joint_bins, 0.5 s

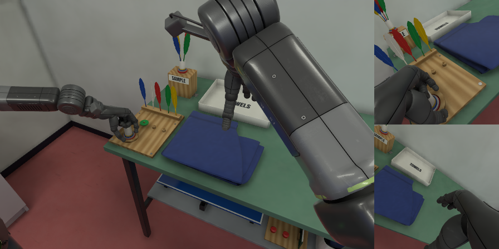R joints 85 56 -55 118 -111 98 -127, 453 -242 332, 0 0 -100, 100 0 0, 96, tips 15 -12 123, 21 106 124, 4 106 125, -13 107 122, -28 104 102. L joints 51 52 -70 108 41 -44 58, 485 149 47, 2 -32 -95, -98 17 -8, 25, tips 15 -19 124, 15 -74 126, 6 -43 73, -10 -40 65, -22 -39 59. Torso joints 312. Base. Camera 82 -363 608, 64 42 -64, 54 -84 -1

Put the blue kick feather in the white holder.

128 128 128 129 128 128 128 255 128 128 128 128 128 128 128 128 128 128 128 128 128 128 128 133 131 131 134 133 121 128 66 128 128 128 128 128 128 127 128 129 127 127 129 128 128 128 128 128 128 128
